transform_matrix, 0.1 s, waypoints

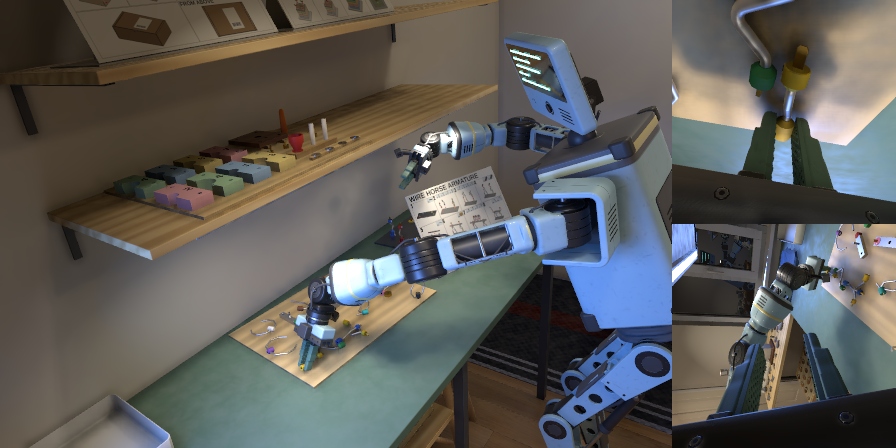R 602 64 362, -6 96 -28, 38 -24 -89, 36. L 600 617 25, 8 49 -87, -99 16 0, 15. Base. Camera -245 1374 916, 61 -69 -40, -78 -62 -12
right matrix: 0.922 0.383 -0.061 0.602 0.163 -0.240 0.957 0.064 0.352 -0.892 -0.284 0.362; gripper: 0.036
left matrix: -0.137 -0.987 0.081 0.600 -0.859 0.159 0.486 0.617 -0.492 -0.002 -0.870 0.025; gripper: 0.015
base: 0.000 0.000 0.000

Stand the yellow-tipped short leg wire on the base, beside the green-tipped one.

right matrix: 0.918 0.391 -0.063 0.601 0.168 -0.240 0.956 0.064 0.359 -0.888 -0.286 0.361
left matrix: -0.135 -0.987 0.082 0.600 -0.859 0.158 0.487 0.617 -0.494 -0.005 -0.869 0.045; gripper: 0.000
base: 0.000 0.000 -0.001
